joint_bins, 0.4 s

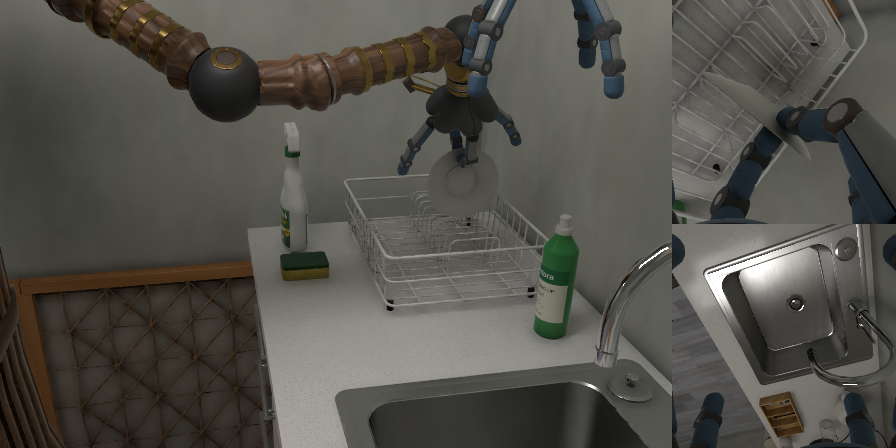R joints -41 106 89 84 77 92 -162, 774 -247 497, 3 2 -100, 46 -89 -1, 195, tips 0 -110 179, 109 0 179, 0 109 179, -109 0 179. L joints -49 64 72 74 -83 -78 -106, 844 189 243, 19 47 -86, -8 88 46, 0, tips 0 4 174, 117 0 177, 0 -11 172, -117 0 177. Torso joints 564. Camera 365 -1082 670, 16 90 -40, 98 -18 0

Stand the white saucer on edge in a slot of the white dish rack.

128 128 128 128 128 128 128 255 128 128 128 128 128 128 128 128 128 128 128 128 131 120 122 117 120 131 144 0 128 128 128 128 128 128 128 128 128 128 128 128 128
